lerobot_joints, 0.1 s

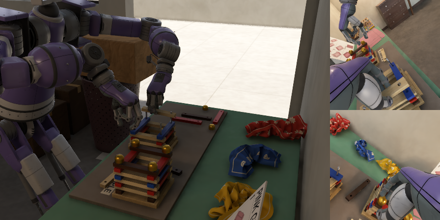R joints 108 61 -88 131 50 -77 74, 467 -175 187, 0 0 -100, 100 0 0, 28, tips 15 25 124, 23 68 126, 6 69 126, -10 40 66. L joints 102 48 -89 105 103 -54 -41, 451 76 131, 0 0 -100, -1 100 0, 15, tips 15 -31 124, 23 -60 125, 7 -61 125, -10 -42 56. Torso joints 444. Base. Camera 922 -1007 634, -34 85 -39, 93 37 1
{"right_j1.pos": 108.1, "right_j2.pos": 60.8, "right_j3.pos": -88.4, "right_j4.pos": 131.0, "right_j5.pos": 49.7, "right_j6.pos": -77.3, "right_j7.pos": 74.2, "right_grip.pos": 29, "right_thumb_x.pos": 14.9, "right_thumb_y.pos": 25.3, "right_thumb_z.pos": 124.3, "right_index_x.pos": 23.4, "right_index_y.pos": 68.1, "right_index_z.pos": 125.7, "right_middle_x.pos": 6.1, "right_middle_y.pos": 68.6, "right_middle_z.pos": 125.6, "right_ring_x.pos": -9.9, "right_ring_y.pos": 40.4, "right_ring_z.pos": 66.1, "left_j1.pos": 102.4, "left_j2.pos": 48.1, "left_j3.pos": -89.0, "left_j4.pos": 105.1, "left_j5.pos": 102.8, "left_j6.pos": -54.1, "left_j7.pos": -40.5, "left_grip.pos": 15, "left_thumb_x.pos": 14.8, "left_thumb_y.pos": -30.7, "left_thumb_z.pos": 123.9, "left_index_x.pos": 23.4, "left_index_y.pos": -60.3, "left_index_z.pos": 125.4, "left_middle_x.pos": 7.0, "left_middle_y.pos": -60.7, "left_middle_z.pos": 125.0, "left_ring_x.pos": -9.9, "left_ring_y.pos": -42.1, "left_ring_z.pos": 55.8, "t1.pos": 443.6, "forward.pos": 0.0, "left.pos": 0.0, "turn_left.pos": 0.0}

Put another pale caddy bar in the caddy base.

{"right_j1.pos": 108.0, "right_j2.pos": 60.8, "right_j3.pos": -88.5, "right_j4.pos": 130.9, "right_j5.pos": 49.6, "right_j6.pos": -77.2, "right_j7.pos": 74.3, "right_grip.pos": 29, "right_thumb_x.pos": 14.5, "right_thumb_y.pos": 24.8, "right_thumb_z.pos": 124.4, "right_index_x.pos": 23.4, "right_index_y.pos": 68.1, "right_index_z.pos": 125.7, "right_middle_x.pos": 6.1, "right_middle_y.pos": 68.7, "right_middle_z.pos": 125.5, "right_ring_x.pos": -9.8, "right_ring_y.pos": 40.2, "right_ring_z.pos": 65.7, "left_j1.pos": 101.8, "left_j2.pos": 47.9, "left_j3.pos": -89.2, "left_j4.pos": 104.9, "left_j5.pos": 102.4, "left_j6.pos": -53.6, "left_j7.pos": -40.7, "left_grip.pos": 0, "left_thumb_x.pos": 17.0, "left_thumb_y.pos": -49.7, "left_thumb_z.pos": 117.7, "left_index_x.pos": 21.8, "left_index_y.pos": -50.6, "left_index_z.pos": 122.3, "left_middle_x.pos": 6.2, "left_middle_y.pos": -51.8, "left_middle_z.pos": 121.0, "left_ring_x.pos": -9.8, "left_ring_y.pos": -42.1, "left_ring_z.pos": 55.7, "t1.pos": 444.3, "forward.pos": -0.1, "left.pos": 0.0, "turn_left.pos": 0.0}
